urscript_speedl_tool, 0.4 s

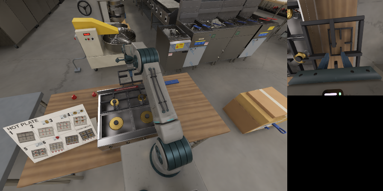R -110 615 723, 1 100 0, -25 0 97, 39. Base. Head -14 52. Camera 848, 0 79 62, 100 0 0

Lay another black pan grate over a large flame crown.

speedl(in_tool([0.095, -0.210, -0.002, 0.00, 0.00, 0.00]), a=5)
rq_move(131)
set_base([0.000, 0.000, 0.000])
set_head([0.00, 0.00])
